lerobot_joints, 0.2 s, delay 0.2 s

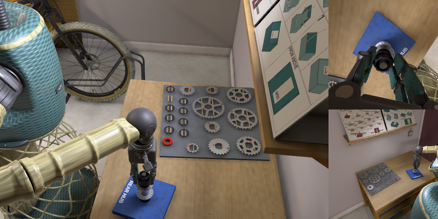R joints 127 66 57 121 102 84 -47, 611 -343 151, 1 0 -100, -99 -12 0, 39. Torso joints 612. Camera 766 -997 1044, -10 73 -67, 99 15 1
{"j1.pos": 126.8, "j2.pos": 65.9, "j3.pos": 56.7, "j4.pos": 120.8, "j5.pos": 102.3, "j6.pos": 83.6, "j7.pos": -46.8, "grip.pos": 34, "t1.pos": 612.0}

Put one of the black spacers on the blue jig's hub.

{"j1.pos": 125.5, "j2.pos": 65.9, "j3.pos": 55.7, "j4.pos": 121.1, "j5.pos": 100.8, "j6.pos": 81.8, "j7.pos": -46.5, "grip.pos": 26, "t1.pos": 612.0}
